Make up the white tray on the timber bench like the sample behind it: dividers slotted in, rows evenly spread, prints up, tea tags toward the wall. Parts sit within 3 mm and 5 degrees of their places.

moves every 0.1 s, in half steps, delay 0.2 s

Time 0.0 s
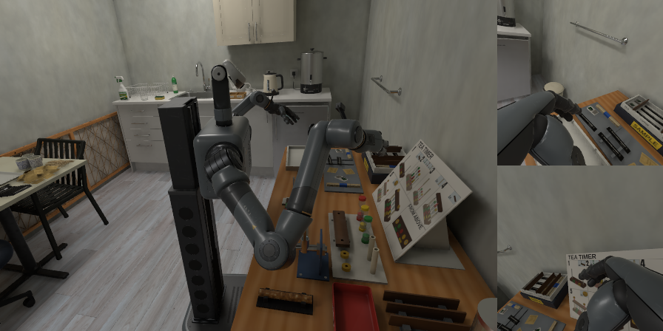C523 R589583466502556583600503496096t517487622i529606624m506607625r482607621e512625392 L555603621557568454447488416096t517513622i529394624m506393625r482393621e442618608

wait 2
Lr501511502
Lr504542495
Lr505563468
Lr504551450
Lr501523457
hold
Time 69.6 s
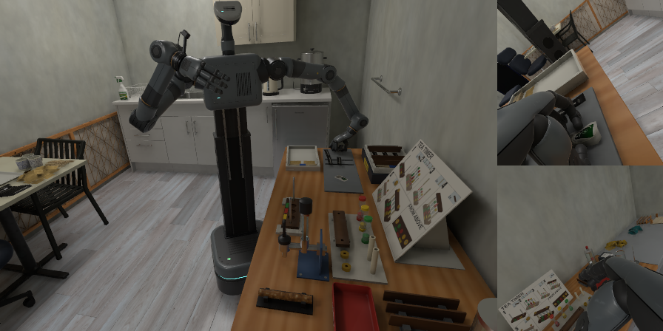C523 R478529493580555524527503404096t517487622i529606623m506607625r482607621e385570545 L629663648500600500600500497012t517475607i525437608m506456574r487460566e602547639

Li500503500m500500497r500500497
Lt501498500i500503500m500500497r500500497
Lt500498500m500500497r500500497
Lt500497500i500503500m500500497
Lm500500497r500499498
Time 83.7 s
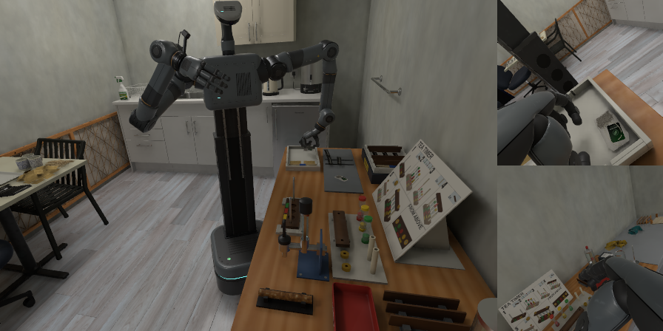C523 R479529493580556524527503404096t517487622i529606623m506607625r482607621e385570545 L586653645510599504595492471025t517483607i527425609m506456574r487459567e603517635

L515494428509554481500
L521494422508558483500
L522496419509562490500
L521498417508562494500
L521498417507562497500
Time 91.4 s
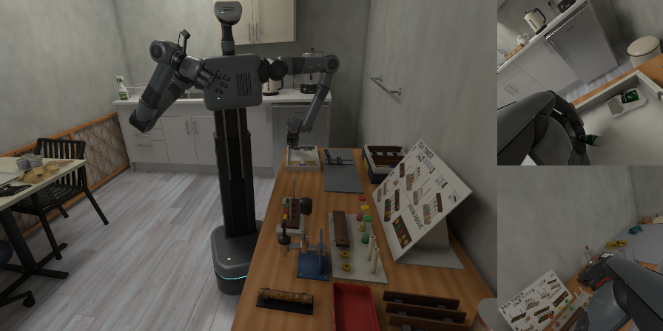C523 R479529493580556524527503404096t517487622i529606623m506607625r482607621e385570544 L563657654500600500502500400000t518466608i524449609m506456574r487459565e604535637

L501516502
L502528504500502500500
L502528504
L501518502
L500508500
L500502500
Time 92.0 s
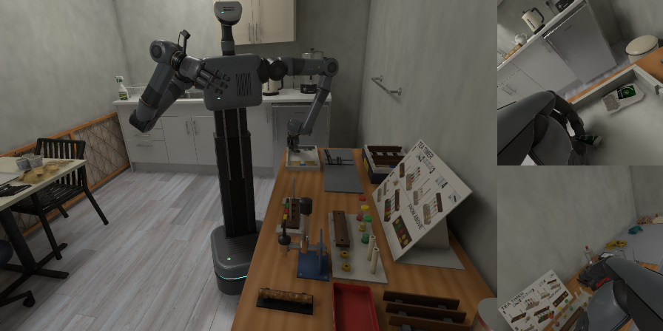C523 R479529493580556524527503404096t517487622i529606623m506607625r482607621e385570544 L564662654500600500501500400000t518466608i524449609m506456574r487459565e604541637

hold
hold
L500500500t499501500i500498500
Lt499508502i501489501r500500501
L500502500t500514501i502480501m500500501
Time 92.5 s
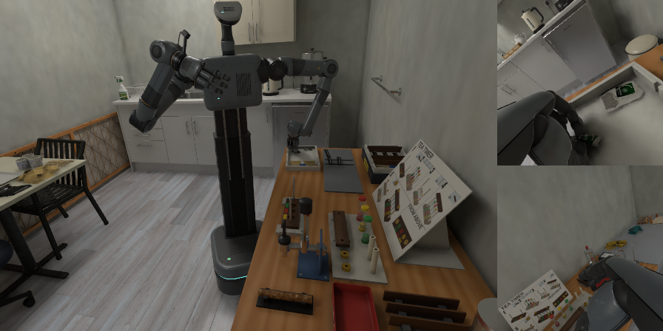C523 R479529493580556524527503404096t517487622i529606623m506607625r482607621e385570544 L564662654500600500501500400000t517466608i524448609m506456574r487459565e604541637

Lt501512499i502479500r500500501
Lt500509499
Lt500506499
hold
hold
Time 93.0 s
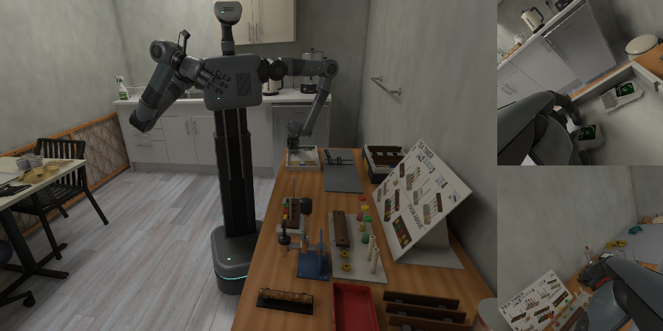C523 R479529493580556524527503404096t517487622i529606623m506607625r482607621e385570544 L564663654500600500501500400024t517481608i527425609m506456575r487459566e604541637

hold
L500498500
hold
L500500500
hold
hold
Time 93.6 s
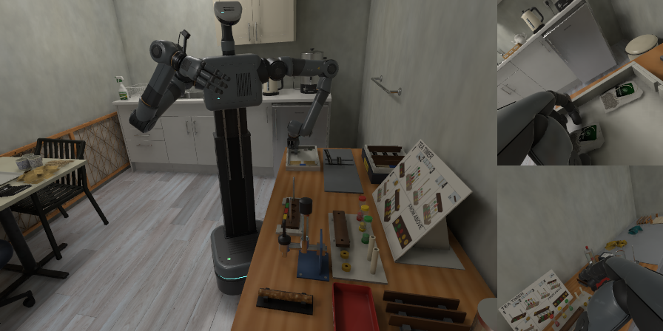C523 R479529493580556524527503404096t517487622i529606623m506607625r482607621e385570544 L564663654500600500501500400026t517483607i527424609m506456575r487459566e604541637

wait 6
L500496500
L500490500
L500484500
L500480500
L500484500
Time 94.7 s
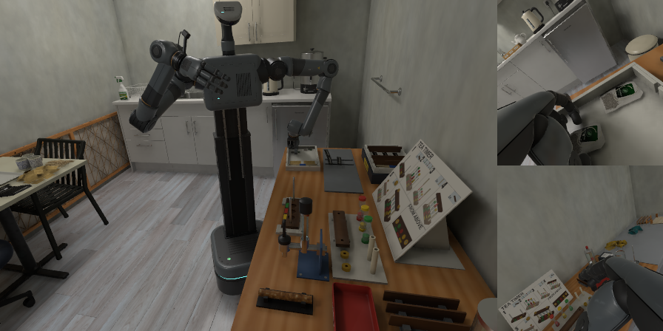C523 R479529493580556524527503404096t517487622i529606623m506607625r482607621e385570544 L564661654500600500501500400026t517483607i527424609m506456575r487459566e604539637

L500492500
hold
hold
L500500500500484500500t500495500i500506500
L502498499501466502500t500489500i499511500
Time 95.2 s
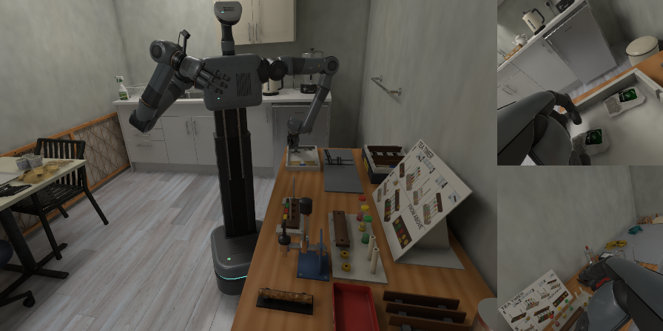C523 R479529493580556524527503404096t517487622i529606623m506607625r482607621e385570544 L564659654500600500501500400026t517483607i527424609m506456575r487459566e604537637

L504498498501452502500t500489500i499512500
L504498498500442500500t500492500i500505500
L504498498498438501500t500495500i500504500
L504500498498438501500t500506500i500502499
L504500500498438501500t500505500i500502500
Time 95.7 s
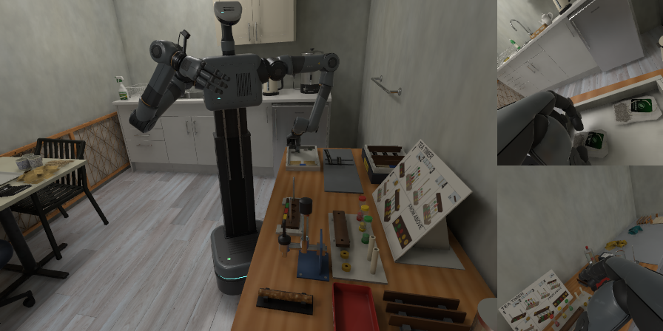C523 R479529493580556524527503404096t517487622i529606623m506607625r482607621e385570544 L564658654500600501540501408009t517472608i526436609m506456575r487459566e604531637

L504498498498438501500t500499500
L504498498498438501500t500497500
L504500500498438501500t500496500
L504502500498438501500t500499499i500502499
L504502498498440501500t501497499i500504498m500500497r500500498
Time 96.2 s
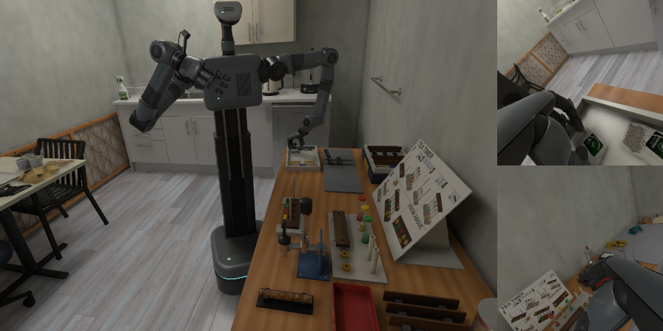C523 R479529493580555524527503404096t517487622i529606623m506607625r482607621e385570544 L565658653500600500584500445008t517472608i525438609m506456575r487459566e603525639

L502502499498440501500t500501500i500500499m500500501r500500501
L502500499498442501500t500498500i500501500m500500499r500501500
L500500500499454498500i500497501m500500502r500500501
L500504500499468498500t500499500i500498501
L499514498498482501500m500500501
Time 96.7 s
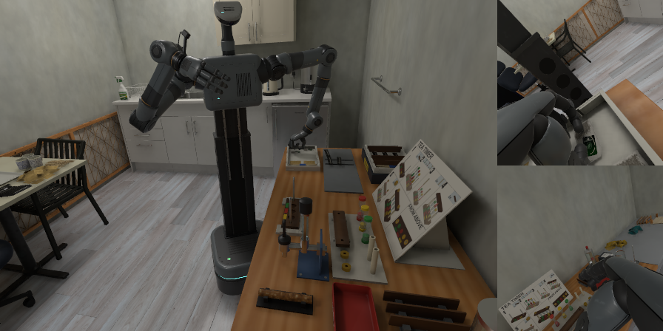C523 R479529493580556524527503404096t517487622i529606623m506607625r482607621e385570544 L567658653500600500600500500005t518470607i525440608m506456574r487460566e602524643

L499524498
L499524498
L500518500
hold
L502504504
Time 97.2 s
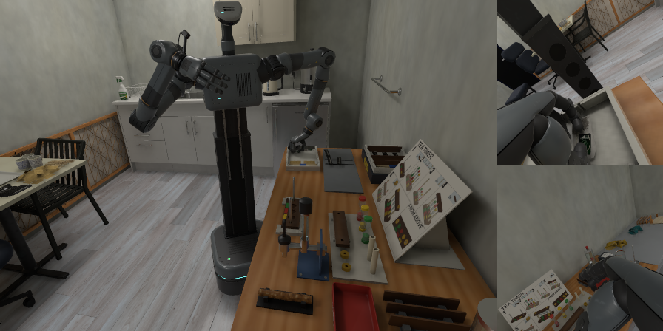C523 R479529493580556524527503404096t517487622i529606623m506607625r482607621e385570544 L567663653499600499600501508006t518470607i525438608m506456575r487460566e601528646

L503504516500504500500t499500501
L504504531500508500500
L506504539502510499500i500499502
L506504539499510498500t501501502
L506504534499510498500
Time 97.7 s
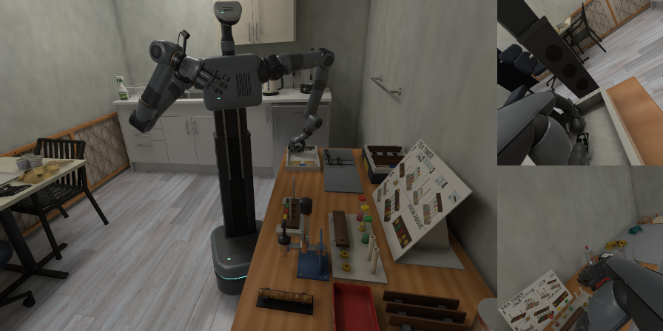C523 R478529493580555524527503404096t517487622i529606623m506607625r482607621e385570544 L567663658499600500600501503004t516469607i525439608m506456575r487460566e601528647

L505504528500508500500i500498502
L503506518t501502501i500498502
L502504510i500498502
L502498506t502502501
L502490504i500498502
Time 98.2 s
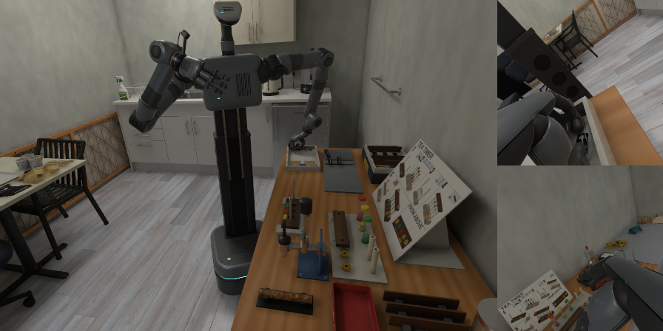C523 R478529493580555524527503404096t517487622i529606623m506607625r482607621e385570544 L568663663499600500600501498005t516469607i525439609m506456575r487460566e601528648

L501476502i500498501
L500468500t499500500i500500499
L497478499i500501499
Lt499499499i500501499
hold
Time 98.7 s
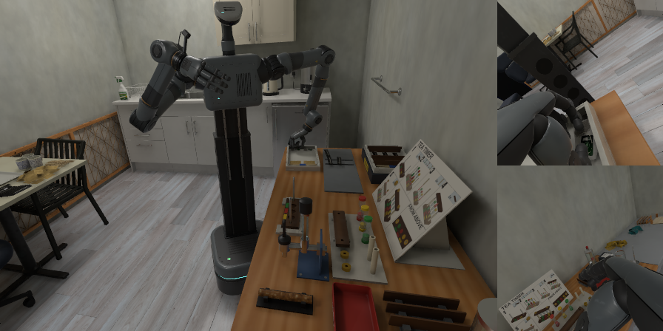C523 R479529493580556524527503404096t517487622i529606623m506607625r482607621e386570544 L568658663500600500600500498007t518470608i525437610m506456575r487460566e601524645

hold
hold
hold
L498502496500498500500
L499508492502494499500
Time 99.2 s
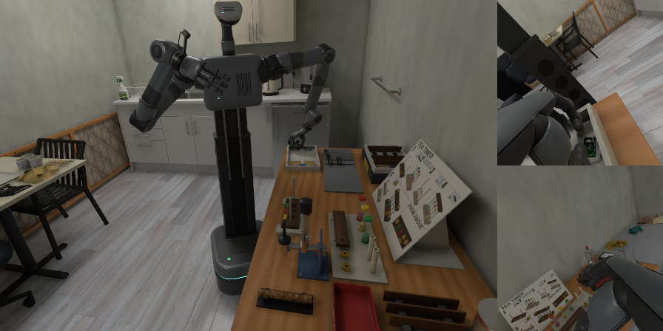C523 R479529493580556524527503404096t517487622i529606623m506607625r482607621e385570544 L568657663500600500600500498006t517470607i525437609m506456575r487460566e601524645

L499518494
L500526500
L499524503
L500516500
L499508498
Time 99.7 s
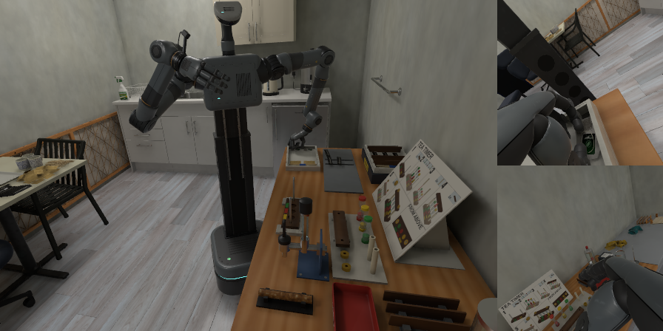C523 R479529493580556524527503404096t517487622i529606623m506607625r482607621e385570544 L568662662500600500600500501006t517470607i525437609m506456575r487460566e601528647

L499504498499498498500
L501504497499494498500t500501500
L503504497498490501500t500499500i500502500m500500498r500500499
L503504497498490501500t501498499i500503499m500500497r500500497
L503504497500490500500m500500497
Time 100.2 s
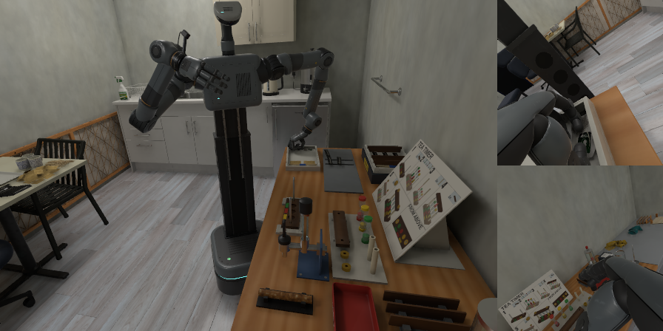C523 R478529493580555524527503404096t517487622i529606623m506607625r482607621e385570544 L567663662500600500600500503005t517469607i525439608m506456575r487459566e600528648

Lt500498500m500500497r500500497
L501500497t500499501i500500501m500500497r500500497
L501494497t500500501m500500497
L500486500
L500476500m500500501r500500501
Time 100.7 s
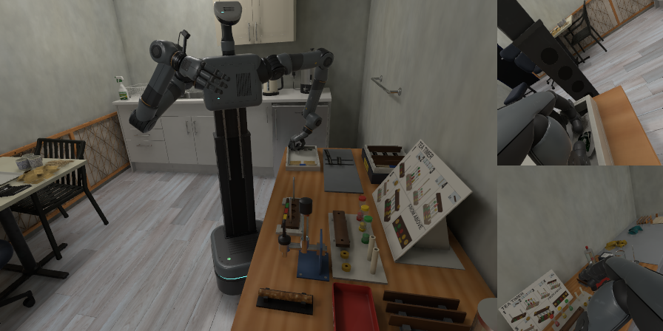C523 R479529493580556524527503404096t517487622i529606623m506607625r482607621e385570544 L568662662500600500600500509002t518467607i525441608m506456570r487459561e600528648

L498468501t499502501i500497501m500500506r500500506
L500478500
L500492500
Lt500501500r500500501
hold
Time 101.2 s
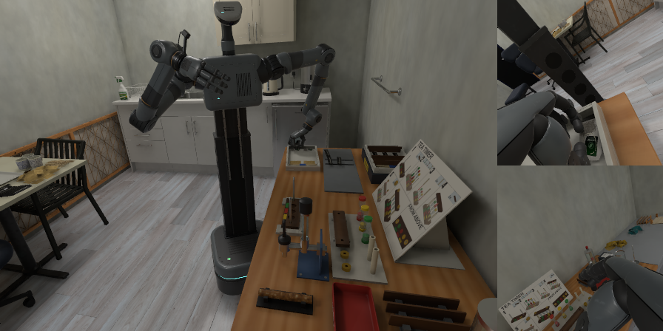C523 R478529493580555524527503404096t517487622i529606623m506607625r482607621e385570544 L568657662500600500600500509005t517469608i525438609m506456575r487460567e601523645

L500500500500502500500
L500502500501508506500
L498506501502516514500
L498508501503518516500
L498510501504514514500
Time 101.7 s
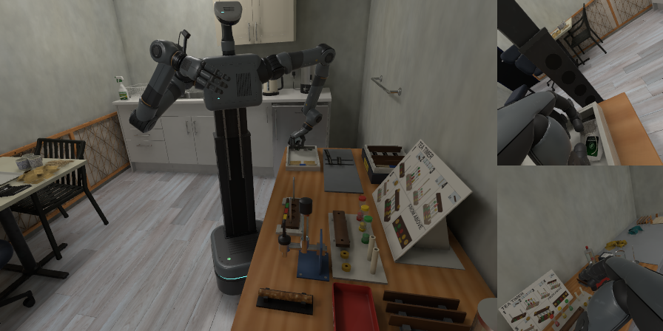C523 R478529493580555524527503404096t517487622i529606623m506607625r482607621e385570544 L568657662497600500600503505006t517469607i525438609m506456575r487460567e601525645

L501518502502508510500
L498526501
L498524501500500500500
L500516500
hold
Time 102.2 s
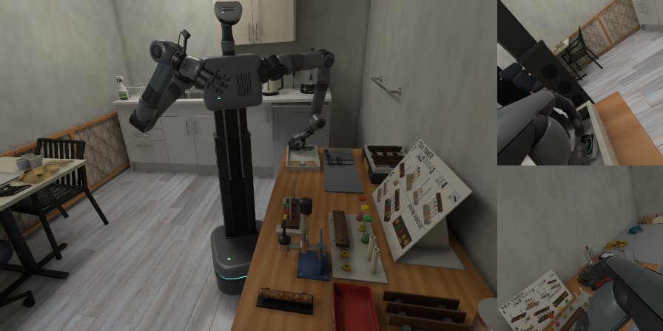C523 R479529493580556524527503404096t517487622i529606623m506607625r482607621e385570544 L567662662488599503599512496005t517469607i525438609m506456575r487460567e601531648

hold
L502508499500496500500t500502503
L502506499500490500500
L502506499498488501500t499503504
L503506501498488501500t499504504
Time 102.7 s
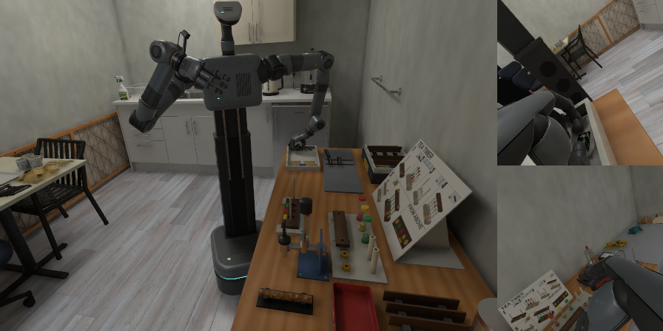C523 R478529493580555524527503404096t517487622i529606623m506607625r482607621e385570544 L567663662489599503599511498004t518467606i525438609m506456575r487460567e601532648

L503508501500488500500
L504508500500490500500t500505504
L504508500498490501500
L503508501498492501500t500506505
L503508503t500507505
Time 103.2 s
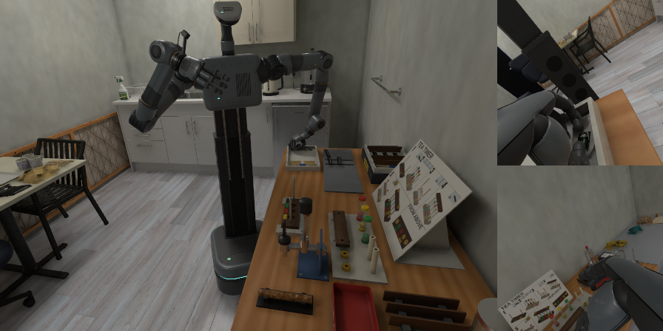C523 R478529493580555524527503404096t517487622i529606623m506607625r482607621e385570544 L567663662489599502599511508003t517467606i525438609m506456575r487460567e600532649

L503506503
L503500503t500508505
L505492502
L505480502t500508503
L502470499
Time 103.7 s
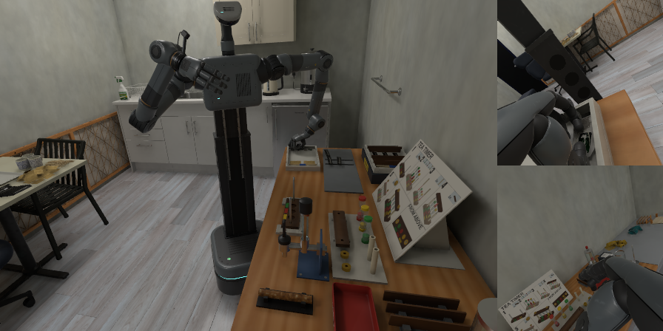C523 R478529493580555524527503404096t517487622i529606623m506607625r482607621e385571544 L568662662489599501599511511007t517470610i525438609m506456575r487460567e600530649

L499478498t500498498
Lt500495497
L500498500t500495497
hold
L504498498502500499500t500503499i500496500
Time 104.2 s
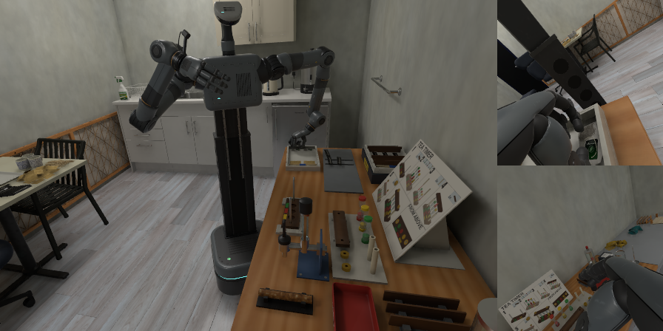C523 R478529493580555524527503404096t517487622i529606623m506607625r482607621e385570544 L568657662488599501599511511008t517472609i525438609m506456575r487460567e601527647

L521488489509500485500t500507500i500493500
L544476475515502470500t500506500
L559474466519506457500
L570478461518506451500
L589484460509506466500
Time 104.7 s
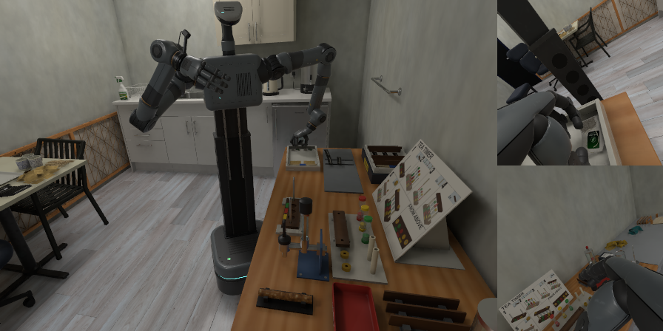C523 R479529493580556524527503404096t517487622i529606623m506607625r482607621e385570544 L575654659503600509599496510016t517476608i526431609m506456575r487460567e602517638

L606494457496504486500
L607510456484504513500
L598522465480504535500
L580526479485502537500
L559528486491502525500
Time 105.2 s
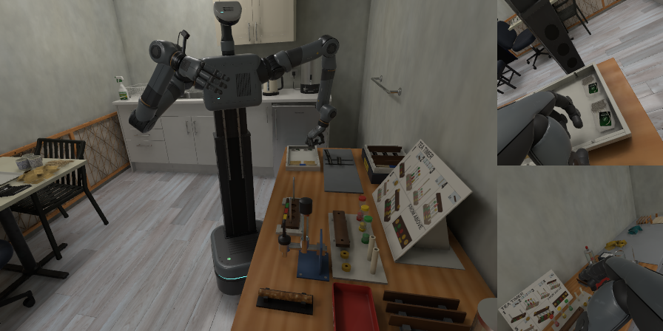C523 R478529493580555524527503404096t517487622i529606623m506607625r482607621e385570544 L600653647516598507598483506016t517477608i526431609m506456575r487460567e602518638

L532520488495502513500
hold
hold
hold
L504516500
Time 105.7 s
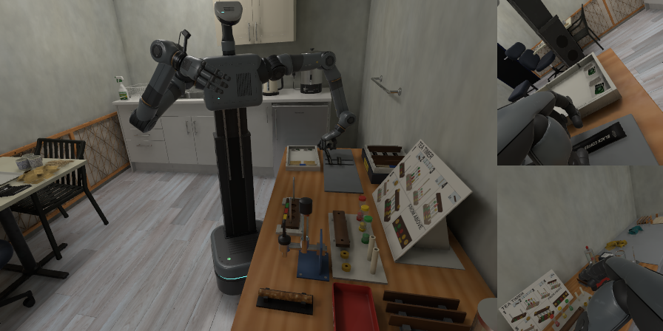C523 R479529493580556524527503404096t517487622i529606623m506607625r482607621e386570544 L610658643499600500600501505017t517477608i526431609m506456575r487460567e602531645

L506530499499498498500
L506530498
L502522499
hold
hold
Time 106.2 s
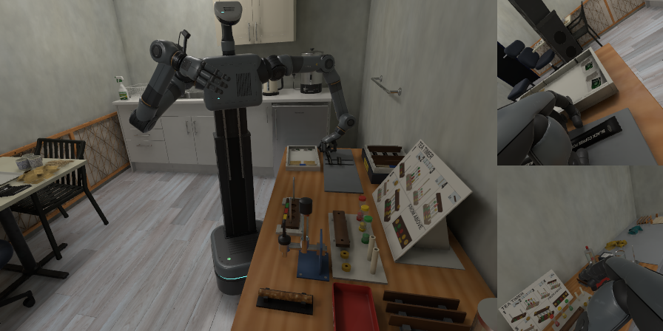C523 R479529493580556524527503404096t517487622i529606623m506607625r482607621e385570544 L611663643500600500600500506017t517477608i526431609m506456575r487460567e601537647

L500504500
Li500498501
Lt501498501i500502501
Lt500495501i499504501
Lt500495500
Lt500499500i500501500
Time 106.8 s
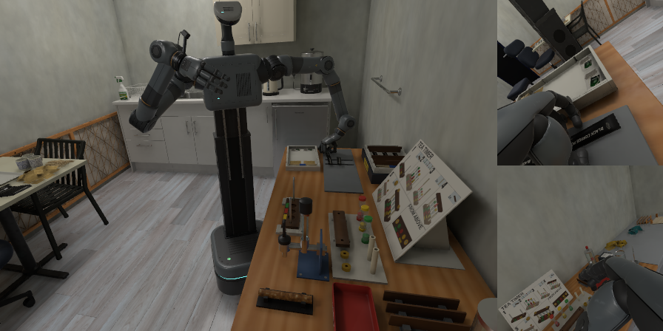C523 R478529493580555524527503404096t517487622i529606623m506607625r482607621e385570544 L611663643500600500600500506014t517475608i526433609m506456575r487460567e601537647

Lt501498499i500502499m500500498r500500498
Lm500500497r500500497
Lt500499500m500500497r500500497
Lt500499500i500502500m500500497r500500497
Lt500499500m500500497r500500497
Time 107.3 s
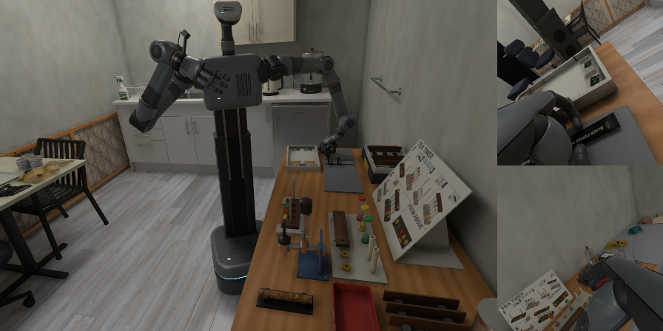C523 R479529493580556524527503404096t517487622i529606623m506607625r482607621e385570544 L611664643500600500600500506008t518471606i526436608m506456572r487460564e601537647

Lm500500497r500500497
L502500499t500498500i500501500m500500497r500499498
L502486499r500499498
L497470499499500498500t500499500
L479450496502500490500t500502501i500499501m500500501r500500501
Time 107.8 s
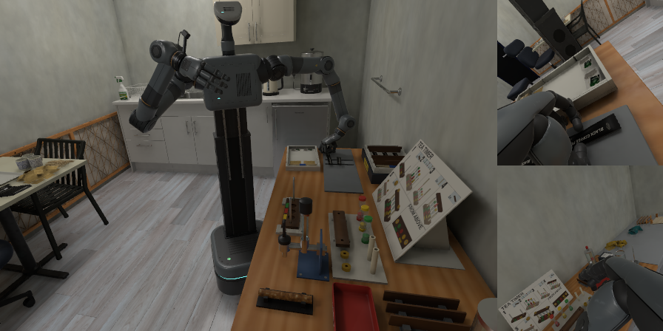C523 R479529493580556524527503404096t517487622i529606623m506607625r482607621e385570544 L611663643500600500600500506006t518469606i525438607m506456568r487459560e601536647

L455440491505500481500m500500503r500501503
L426452484506500469500m500500504r500501504
L406470484509500466500m500500504r500501503e495416422
L395484488510498478500i500499500m500500505r500500504
L395496488504498498500
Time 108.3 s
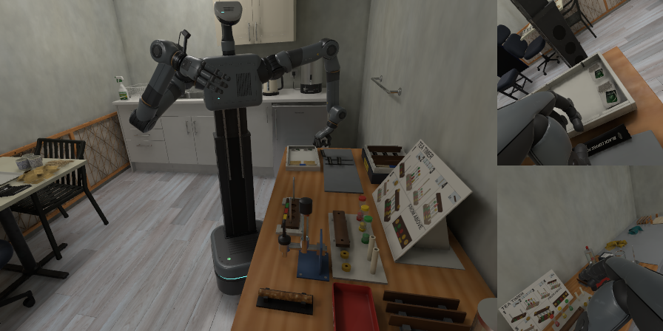C523 R478529493580556524527503404096t517487622i529606623m506607625r482607621e385570544 L598651641521598505598479505008t518471607i525437608m506456571r487460564e602512631

L407510490495498519500
L424520491489498535500
L444522496490500533500
L460520498492500523500
L479512496495500513500
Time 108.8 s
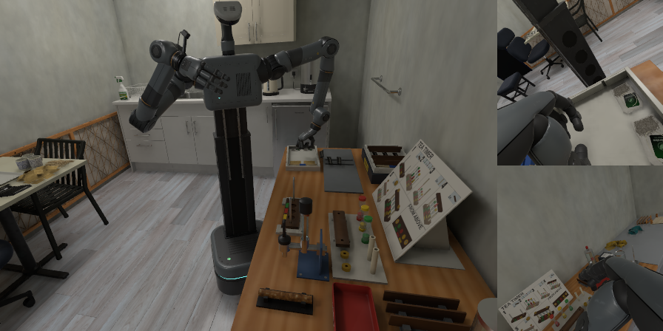C523 R479529493580556524527503404096t517487622i529606623m506607625r482607621e385570544 L575653638506600502600494507008t518471607i525436608m506456575r487459566e602517636

L492504497
hold
hold
L510498502503486497500t499503500i500497500
L521496504503470492500t500508501i501491501
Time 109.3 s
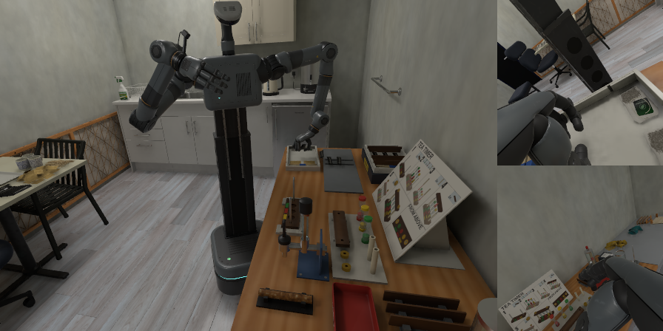C523 R479529493580555524527503404096t517487622i529606623m506607625r482607621e385570544 L572655637500600499600500507008t518471607i525436608m506456575r487459566e602520639

L528494505502458488500t500510500i501489501
L535492505502450484500t500508500i501492500
L538492508501446482500
L541492509498446486500
L543494510495444489500
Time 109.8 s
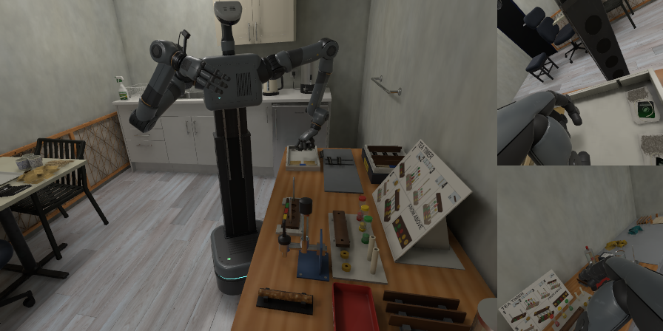C523 R479529493580555524527503404096t517487622i529606623m506607625r482607621e385570544 L581653639512599504586488549025t517482608i527425609m506456575r487459566e602515635

L543498508492444492500
L543502508492444497500
L544504507492444501500
L545506509492444506500
L543508510489444509500
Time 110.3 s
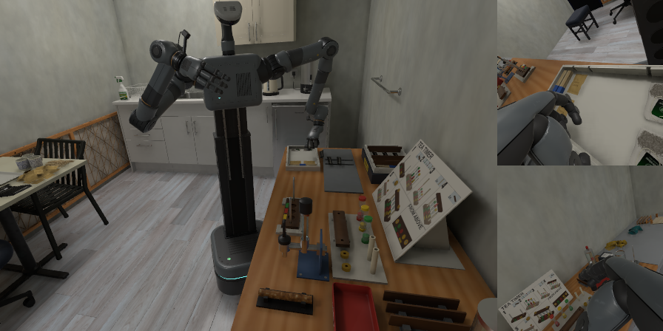C523 R479529493580556524527503404096t517487622i529606623m506607625r482607621e385570544 L593653641512599505550490586025t517482608i527425609m506456575r487459566e602516637

L543514508489446511500
L540518507492452512500
L531516506496462510500
L521510504497472508500
L512504502497486503500
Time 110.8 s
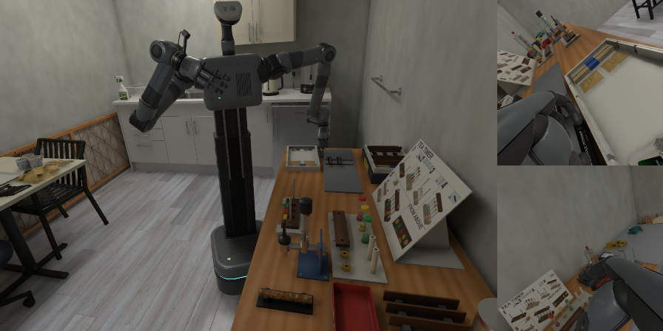C523 R479529493580556524527503404096t517487622i529606623m506607625r482607621e385570544 L602657643501600501512499599025t517482608i527425609m506456575r487459566e601523645

hold
hold
hold
L501518497
L503534497502502499500
L503534497
